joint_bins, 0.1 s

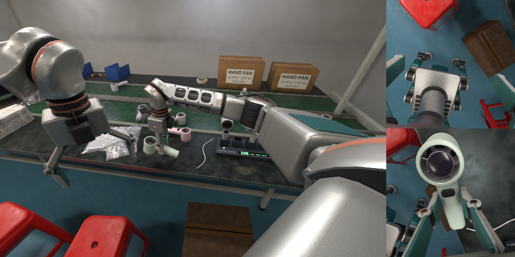R joints 79 34 -73 80 -142 115 -33, 647 -253 111, 3 3 -100, 62 -78 0, 32. L joints 104 7 -83 89 -123 122 -139, 495 -22 272, 0 0 -100, 0 -100 0, 144. Torso joints 251. Camera 136 -51 602, 66 -47 -59, -58 -81 0

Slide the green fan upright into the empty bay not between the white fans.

126 136 131 138 128 125 131 0 128 128 128 128 128 128 128 255 128
